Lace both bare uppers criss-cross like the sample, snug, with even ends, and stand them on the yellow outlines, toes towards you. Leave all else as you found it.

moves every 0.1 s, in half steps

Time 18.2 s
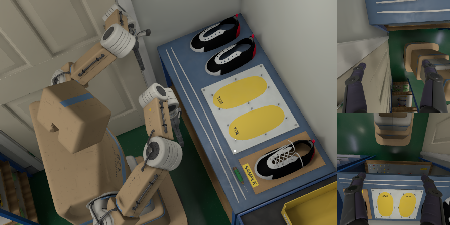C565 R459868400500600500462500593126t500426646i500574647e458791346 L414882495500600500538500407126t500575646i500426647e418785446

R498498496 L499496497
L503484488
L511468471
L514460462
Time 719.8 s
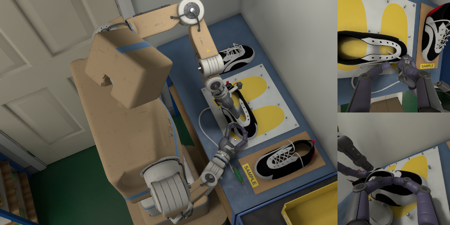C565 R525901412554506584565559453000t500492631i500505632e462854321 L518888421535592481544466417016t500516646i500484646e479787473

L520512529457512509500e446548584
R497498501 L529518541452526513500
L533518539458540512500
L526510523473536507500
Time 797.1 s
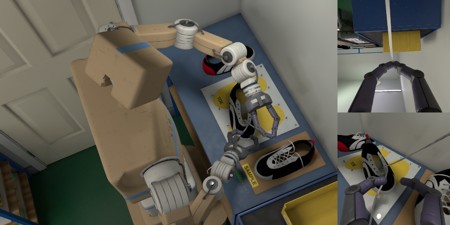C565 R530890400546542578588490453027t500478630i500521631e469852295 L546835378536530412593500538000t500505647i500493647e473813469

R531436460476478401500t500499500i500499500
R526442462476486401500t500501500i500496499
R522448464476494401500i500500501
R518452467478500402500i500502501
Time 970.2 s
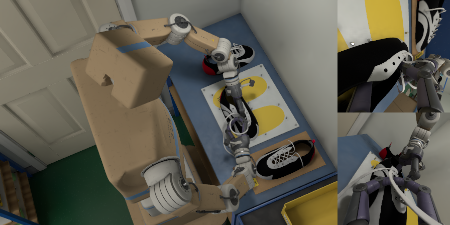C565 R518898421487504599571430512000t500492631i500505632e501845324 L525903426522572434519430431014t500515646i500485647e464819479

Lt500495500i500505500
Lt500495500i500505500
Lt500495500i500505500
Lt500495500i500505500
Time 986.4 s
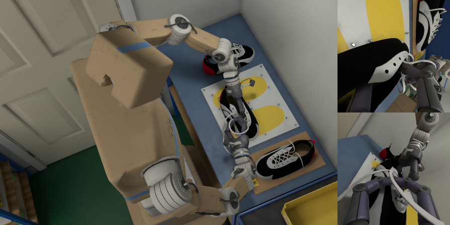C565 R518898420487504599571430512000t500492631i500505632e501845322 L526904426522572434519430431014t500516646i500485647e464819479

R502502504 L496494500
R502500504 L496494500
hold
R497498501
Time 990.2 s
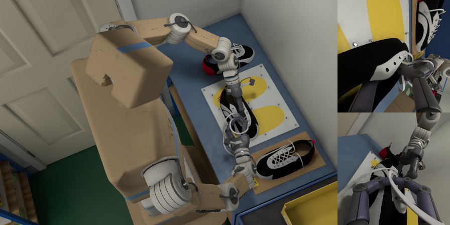C565 R518899421487504599571430512000t500492631i500505632e501845325 L526903427522572434519430431000t500506646i500495648e464819480

L497498501
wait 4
Rt500506496i500491494
Rt500500498i500499497
Rt500493499i500508499
Rt500491499i500511499
Rt500491500i500512500
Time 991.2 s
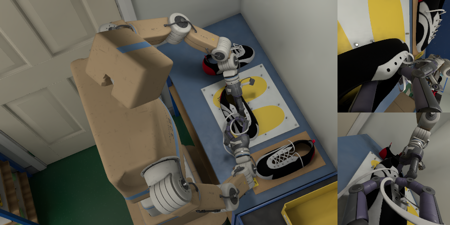C565 R518899421487504599571430512012t500485630i500513631e501845325 L526903427522572434519431431000t500506646i500495648e464819480

Rt500496500i500507500
Ri500502500
hold
R499496495499502502500
R499494490499504506500
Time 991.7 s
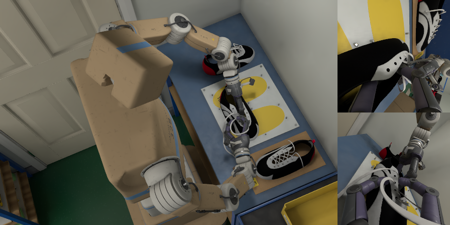C565 R518899421488505599571431512018t500482630i500517630e501845324 L526903427522572434519430431000t500506646i500495648e464819480

R499490483496510514500
R500488474494516522500
R496488467490522531500t500492500i500508500
R495486466487530541500e460514417
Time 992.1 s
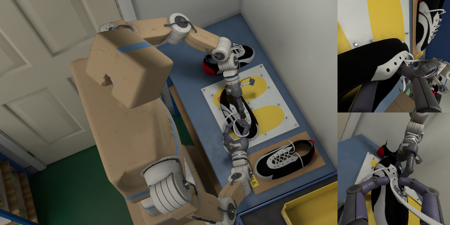C565 R518897416497508600582443507021t500481630i500518631e497848312 L526903427522572434519430431000t500506646i500495648e464819480

R493486465483538551500e449512419
R496486465480544556500
R502488466481544554500
R512494470483540551500i500501500
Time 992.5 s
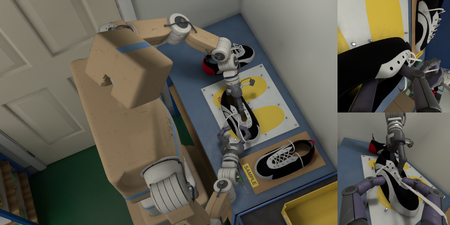C565 R518896410519524595596477487033t500474630i500524631e486850297 L525903426522572434519430431000t500506647i500495648e464819479

R529502476485536544500
R543510487488530539500
R553518497489526533500
R557520502491520527500
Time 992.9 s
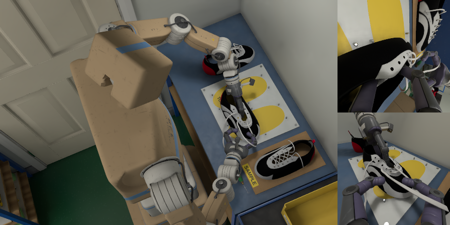C565 R527898406530540587594503466034t500474630i500525631e483850297 L526903427522572434519431430000t500506647i500495648e464819479

R547518503492516521500
R531510503495510511500 Lt500498499i500502498
R516504500497506505500
R504500500 Lt500497499i500504498
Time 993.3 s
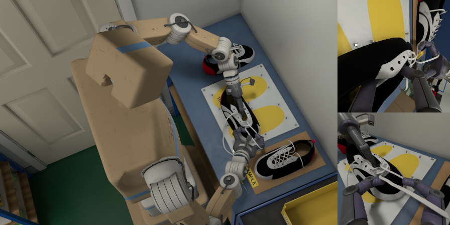C565 R535902406532546583590511458034t500474630i500525631e486850301 L526903427522572434519431430000t500506647i500494648e464819479

Lt500496498i500507497
Lt500497498i500506497
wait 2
Lt500496498i500507497
R499498502 Li500506497
hold
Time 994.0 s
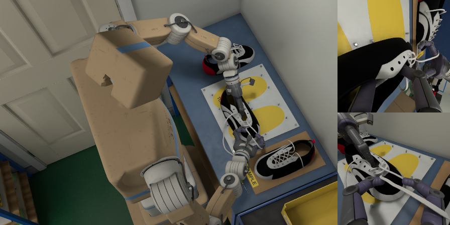C565 R535902406533546582590511458034t500474630i500525631e486851302 L526903427522572434519431430000t500506646i500494647e464819479

hold
Lt500497498
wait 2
L491494504501496498500i500505498
L488486509504490498500t500497499
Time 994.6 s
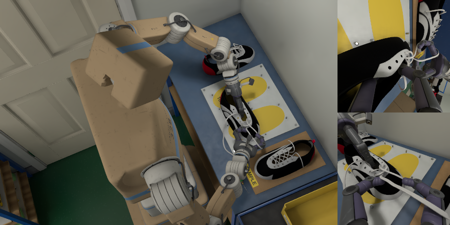C565 R535902406533546582590512458034t500474630i500525631e486851302 L525903428524573436520431430000t500506645i500494647e463819481

L484474514506484501500
L487464513508480510500t500491496i500515493
L491458511511474521500t500485493i500523488
L493456507512468531500t500483492i500525487
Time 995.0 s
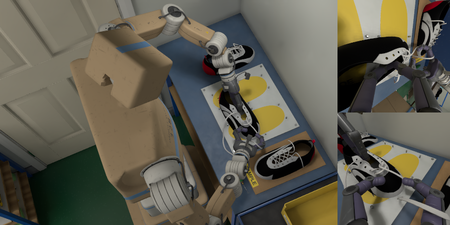C565 R535902406533546582590511458034t500474630i500525631e486851302 L523896431526579445538439430000t500506645i500495647e459816488

L497456498505458538500
L500460488498448541500
L505464477491434546500t500492495i500516491
L506468471486424546500t500506498i500499497
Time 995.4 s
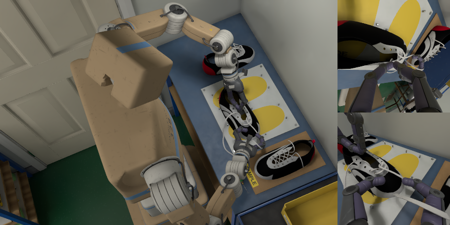C565 R535902406533546582590511458034t500474630i500525631e486851302 L524889428522585453578456456000t500506646i500495647e462813487

L507472465482420545500t500515500i500487500
L509478466481424542500t500514501i500484501
L509482470485438536500i500487501
L505486477489452526500i500494500
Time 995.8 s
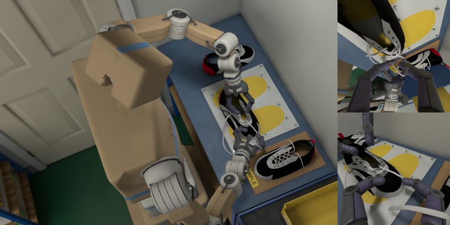C565 R535902406533546582590511458034t500474630i500525631e486851302 L526885422521586454598478504023t500520646i500481647e465814482

L501492487494472513500t500501500i500499500
L499496495497488505500t500499500
hold
Li500501500
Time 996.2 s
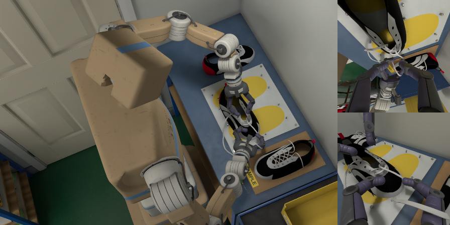C565 R535902406533546582590511458034t500474630i500525631e486851302 L526885421521586454598483513023t500520646i500481647e465815481

hold
Lt500499500i500501500
hold
hold
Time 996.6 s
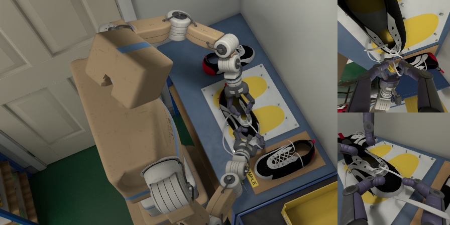C565 R535902406533546582590511458034t500474630i500525631e486851302 L526885421521586454598482512021t500519646i500481647e465815481

hold
hold
hold
hold
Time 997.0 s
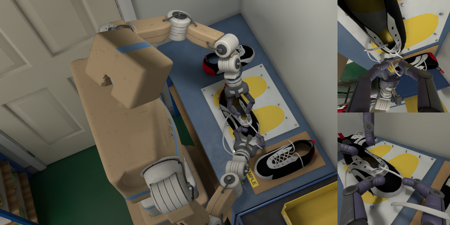C565 R535902406533546582590511458034t500474630i500525631e486851302 L526885421521586454598482512021t500519646i500482647e465815481

hold
hold
hold
hold
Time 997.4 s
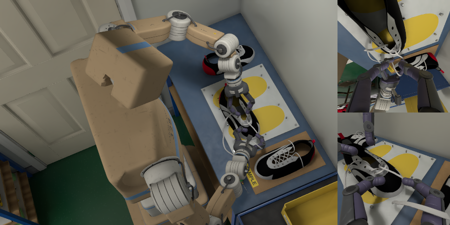C565 R535902406533546582590511458034t500474630i500525631e486851302 L526885421521586454598482512021t500519646i500482647e465815481

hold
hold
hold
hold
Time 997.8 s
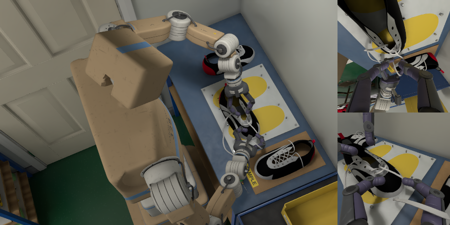C565 R535902406533546582590511458034t500474630i500525631e486851302 L526885421521586454598482512021t500519646i500482647e465815481

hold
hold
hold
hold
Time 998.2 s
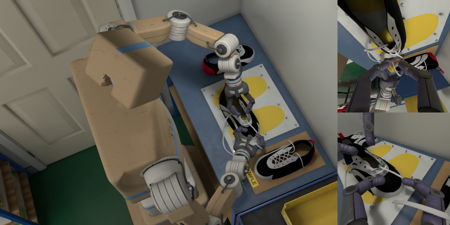C565 R535902406533546582590511458034t500474630i500525631e486851302 L526885421521586454598482512021t500519646i500482647e465815481

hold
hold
L490494505498516485500
L483490513498534466500
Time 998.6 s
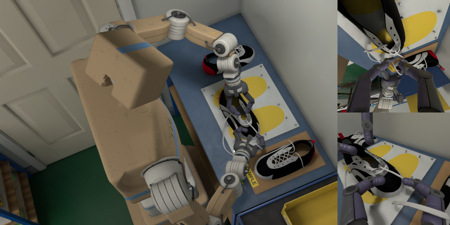C565 R535902406533546582590512458034t500474630i500525631e486851302 L525884422524584452597476506021t500519646i500482647e464816482

L476486520497548451500
L472484523496556441500
R498496499 L472484523495560436500
R498492499503500499500 L474486519497560432500
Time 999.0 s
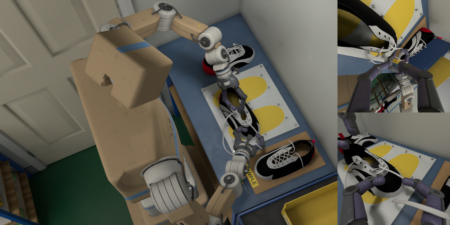C565 R535902406533546582590511458034t500474630i500525631e486851302 L521881426534570438575439473020t500519646i500482647e451818494

R497480501505500499500 L478486513502556431500
R495470504507498497500 L481486507506550429500
R494458506510498495500 L482486498508546425500
R494454506513500494500 L484488495510542422500
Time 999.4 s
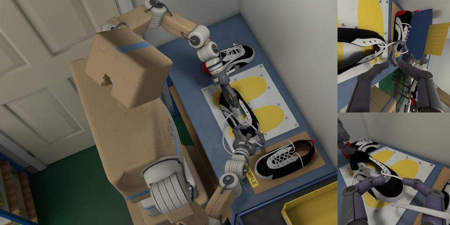C565 R534895408533540585591512459034t500474630i500525631e485850300 L517878427542553426523415452020t500519646i500482647e441819500

R494452506513500494500 L486490492514538420500
R494452506513500494500 L487490490515536418500
R494456506512498496500e504498493 L491492488513530428500
R494462506510498495500e505498496 L494494487510524441500e521482504
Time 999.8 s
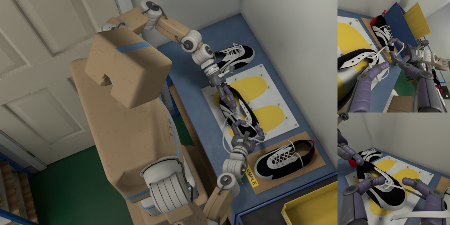C565 R533886409534532588591511461034t500474630i500525631e484850298 L515876425548536420466423446020t500519646i500482647e436822500

R495460509510500495500e501500498 L494494487509522447500e552456504
R492456509513500494500 L494492494509520447500e566454496
R491448511516500493500 L493494493508518456500e556472485
R488446512516498493500 L493494496506512471500e534488486
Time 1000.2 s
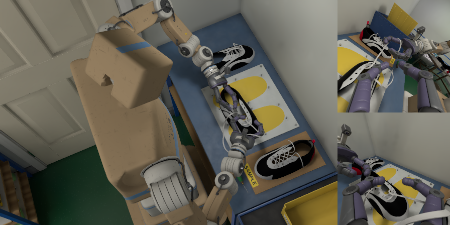C565 R532877412535522591592511462034t500474630i500525631e483850298 L514875423546525415435443449020t500519646i500482647e447814500

R488448512516498493500 L495496497502506485500e518498490
R489454510513500494500
R493462507510500495500
R494474506508500495500 L499496497
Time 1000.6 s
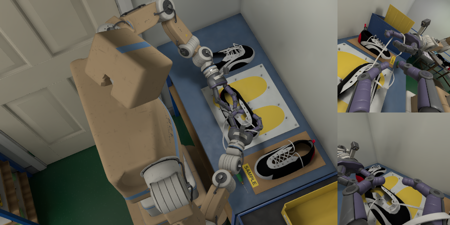C565 R531868414535513593592510463034t500474630i500525631e482851298 L514875423546523414432446450020t500519646i500482647e449813499

R496484502
R497492501503500499500
hold
R499496497 L498498499
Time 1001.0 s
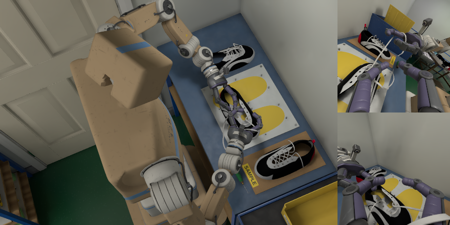C565 R531867414535512593593510463034t500474630i500525631e482851298 L514875423546523414433446450020t500519646i500482647e449813499

hold
hold
hold
R498498499
hold
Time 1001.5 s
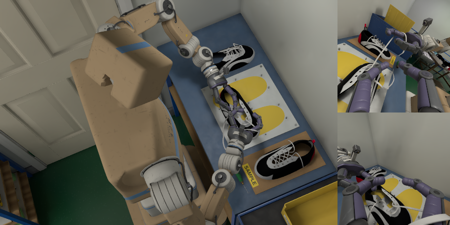C565 R531867414535512593593510463034t500474630i500525631e482851298 L514875423546523414433446450020t500519646i500482647e449813499

hold
L498504480497500493500
L498512461494502487500
L499516448492502483500
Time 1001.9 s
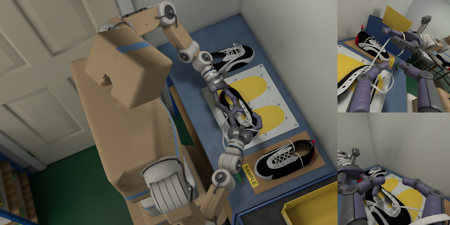C565 R530867414535512593593510463034t500474630i500525631e482851298 L514877419546518413429448452020t500519646i500482647e450817496

L501512444492500483500
L502506443492500486500
L505498449495500490500
L507494462495500492500
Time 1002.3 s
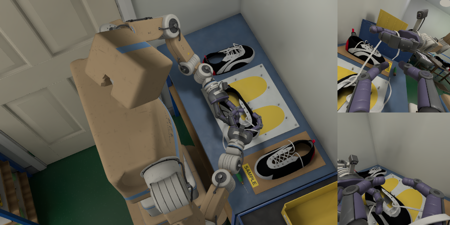C565 R531867414535512593593510463034t500474630i500525631e482851298 L515878408547509412424452455020t500519646i500482647e453825487

L504494479
hold
L498498496
hold
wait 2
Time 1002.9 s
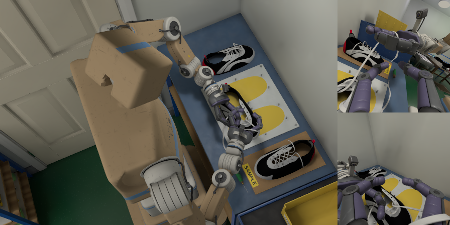C565 R531867414535512593593510463034t500474630i500525631e482851298 L516878406547508412424453455020t500519646i500482647e453826485

L494514499
L489530498
L489532498
L492524498
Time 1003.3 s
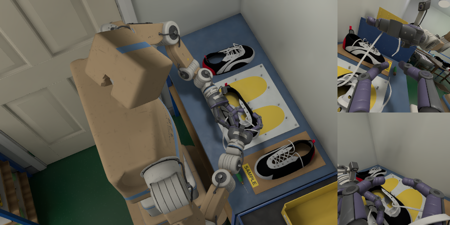C565 R531867414535512593593510463034t500474630i500525631e482851298 L514883406547508412424453455020t500519646i500482647e452830482

L495512497
L497504498
hold
hold
hold
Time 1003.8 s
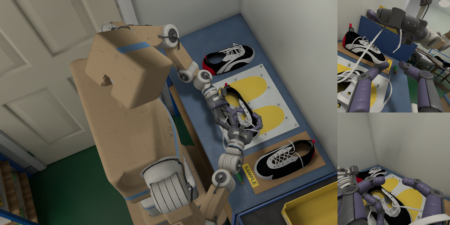C565 R531867414535512593593510463034t500474630i500525631e482851298 L514885406547508412424453455020t500519646i500482647e451832480

L504484493501500498500
L511472486
L514460481
L515460479
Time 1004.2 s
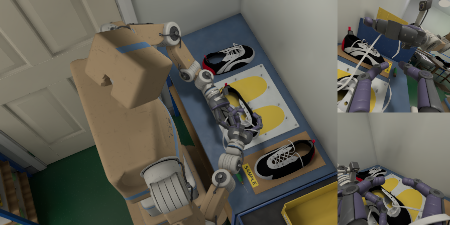C565 R531867414535512593593510463034t500474630i500525631e482851298 L516880403547508412424453455020t500519646i500482647e454828482

L511468486
L506480490
L500490496
hold
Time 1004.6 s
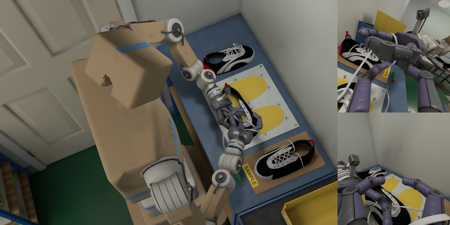C565 R531867414535512593593510463034t500474630i500525631e482851298 L518876401547508412424453455020t500519646i500482647e456825482

hold
L502494492
L506490487
L507490485
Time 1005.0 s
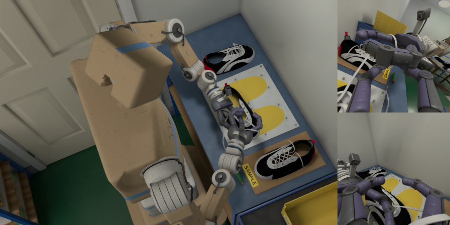C565 R531867414535512593593510463034t500474630i500525631e482851298 L519875400547508412424453455020t500519646i500482647e457825482

L505492489
hold
hold
Lt500495500i500505500
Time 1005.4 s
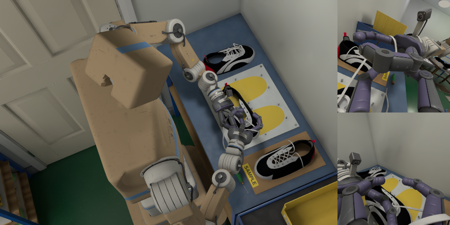C565 R531867414535512593593510463034t500474630i500525631e482851298 L519875399547508412424453455020t500519646i500482647e458825481

hold
Lt500495500i500505500
Lt500495500i500505500
Lt500495500i500505500
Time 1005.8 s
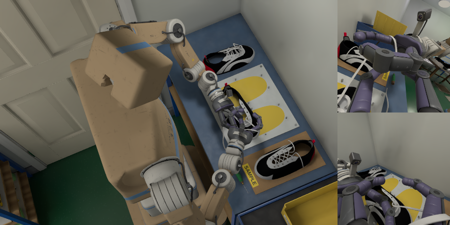C565 R531867414535512593593510463034t500474630i500525631e482851298 L519875399547508412424453455007t500512646i500488647e457825481

Lt500495500i500505500
Lt500495500i500506500
Lt500495500i500506500
Lt500495500i500506500
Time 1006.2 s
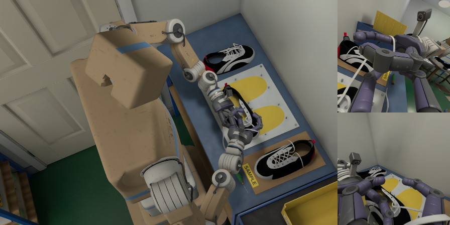C565 R531867414535512593593510463034t500474630i500525631e482851298 L519875399547508412424453455000t500507647i500492648e457825481

Lt500494499i500507499
Lt500497499i500505498
Lt500490495i500515493
Lt500484492i500524487
Lt500480489i500530482
hold
